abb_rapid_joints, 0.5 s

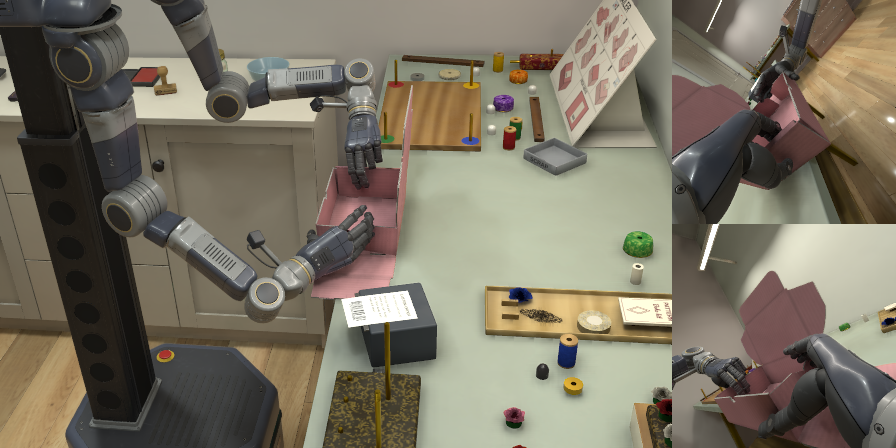R joints 8 8 14 53 104 -81 -59, 462 -100 63, 7 99 -12, 89 0 46, 96, tips 15 -16 121, 21 101 126, 4 103 125, -10 101 121, -28 98 106. L joints 18 22 -12 71 59 -89 -99, 483 106 38, 19 -28 -94, 3 96 -28, 9, tips 12 -36 122, 24 -60 125, 6 -60 125, -10 -44 55, -22 -42 51. Torso joints 651. Base. Camera 701 -1520 978, -14 83 -54, 99 14 -4
T_ROB_R: MoveAbsJ [7.7,8.2,14.5,52.8,104.5,-81.4,-58.6], vmax, fine, tool0;
T_ROB_R: g_MoveTo 96.0;
T_ROB_R: Set_thumb [14.7,-16.3,120.7];
T_ROB_R: Set_index [20.7,101.4,125.6];
T_ROB_R: Set_middle [3.9,103.2,125.4];
T_ROB_R: Set_ring [-9.6,100.7,121.2];
T_ROB_R: Set_little [-27.9,98.1,105.6];
T_ROB_L: MoveAbsJ [17.7,22.1,-12.0,71.3,58.7,-89.3,-99.1], vmax, fine, tool0;
T_ROB_L: g_MoveTo 8.9;
T_ROB_L: Set_thumb [12.3,-35.8,122.1];
T_ROB_L: Set_index [23.6,-59.9,124.6];
T_ROB_L: Set_middle [6.5,-59.6,125.0];
T_ROB_L: Set_ring [-10.3,-43.6,55.0];
T_ROB_L: Set_little [-22.0,-42.2,50.9];
Set_torso [650.8];
Set_base [0.0,0.0,0.0];

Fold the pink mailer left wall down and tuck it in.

T_ROB_R: MoveAbsJ [7.6,8.4,14.3,52.8,104.0,-80.8,-57.6], vmax, fine, tool0;
T_ROB_R: Set_thumb [14.8,-13.5,122.1];
T_ROB_R: Set_index [20.7,106.6,123.9];
T_ROB_R: Set_middle [3.9,107.7,124.5];
T_ROB_R: Set_ring [-13.6,111.4,120.3];
T_ROB_R: Set_little [-27.9,105.1,101.6];
T_ROB_L: MoveAbsJ [17.0,23.0,-12.5,67.7,57.2,-88.8,-98.3], vmax, fine, tool0;
T_ROB_L: g_MoveTo 12.4;
T_ROB_L: Set_thumb [12.4,-33.6,122.5];
T_ROB_L: Set_index [23.9,-62.4,125.1];
T_ROB_L: Set_middle [6.6,-62.0,125.3];
T_ROB_L: Set_ring [-10.3,-43.3,55.3];
T_ROB_L: Set_little [-21.3,-41.5,51.9];
Set_torso [648.6];
